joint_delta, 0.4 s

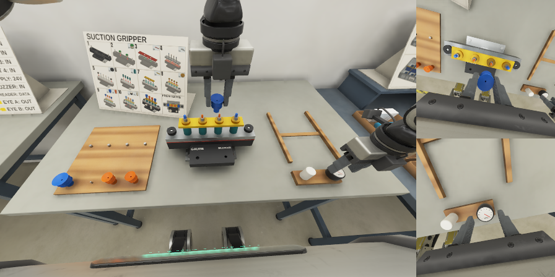R joints 118 104 -124 129 81 -89 27, 272 -403 59, 0 0 -100, 0 -100 0, 53. L joints 114 7 -97 88 114 -87 79, 396 -41 215, 0 0 -100, 0 -100 0, 32. Torso joints 388. Base. Head -3 52. Camera 115 -4 426, 61 -3 -79, -5 -100 0

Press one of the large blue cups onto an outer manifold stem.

R500500500500501500500500 L471384502354484493475498 B500500500 E500500
